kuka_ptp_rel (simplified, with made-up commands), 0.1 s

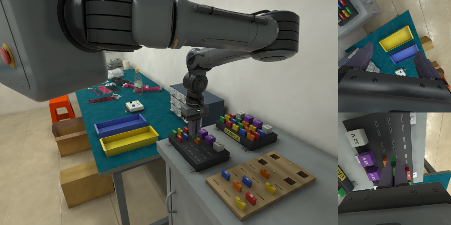R joints 81 41 -106 111 -71 -15 94, 394 -189 105, 0 0 -100, -91 42 0, 9. L joints 149 41 -121 139 -65 36 -152, 320 184 416, 0 0 -100, -42 91 0, 94. Torso joints 724. Base. Camera -226 -577 550, 69 57 -44, 62 -78 -3

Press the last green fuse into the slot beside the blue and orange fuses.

R: PTP_REL {A1 -0.49, A2 -1.15, A3 -0.72, A4 -1.33, A5 1.04, A6 -0.28, A7 -0.24}
R: GRIP(0.1)
L: PTP_REL {A1 0.02, A2 0.00, A3 -0.02, A4 -0.04, A5 -0.03, A6 0.01, A7 -0.06}
